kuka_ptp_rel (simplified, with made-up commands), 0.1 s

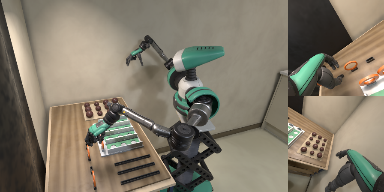R joints -43 83 96 117 94 -98 20, 366 -418 1192, 0 0 -100, 100 0 0, 96, tips 15 -12 123, 23 106 124, 6 106 125, -10 40 67, -21 39 60. L joints 90 56 -77 96 52 -74 59, 624 287 1003, 9 3 -100, -95 -29 -9, 31, tips 15 -24 125, 24 -70 126, 6 -70 125, -9 -41 65, -21 -39 59. Torso joints 242. Base. Camera 501 1096 1681, -13 -88 -45, -99 12 4

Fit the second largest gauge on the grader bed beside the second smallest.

R: PTP_REL {A1 0.00, A2 0.08, A3 0.01, A4 -0.14, A5 0.00, A6 0.00, A7 -0.05}
L: PTP_REL {A1 -0.03, A2 2.20, A3 0.00, A4 -1.27, A5 1.59, A6 2.44, A7 -3.53}
L: GRIP(30.4)
